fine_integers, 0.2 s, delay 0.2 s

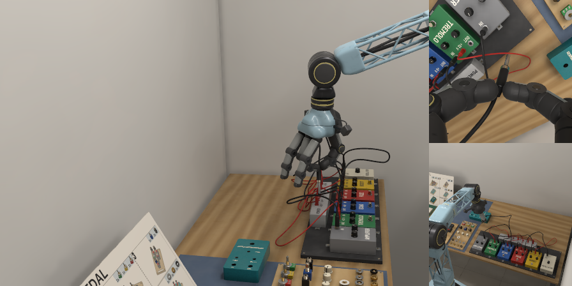R 583 98 237, 6 -7 -100, 59 80 -2, 4, tips 0 -15 159, 30 95 176, 0 12 160, -30 94 176. Base. Camera 241 1500 722, 41 -87 -27, -91 -41 -5
58285,9764,23673,9563,29076,-762,416,0,-1501,15941,3034,9515,17577,0,1244,16020,-3034,9441,17590,0,0,0

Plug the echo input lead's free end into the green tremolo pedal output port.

54358,3441,20480,13413,26394,-2309,0,0,-8,14934,3034,9517,17573,0,-837,14713,-3034,9443,17586,1,-2,2
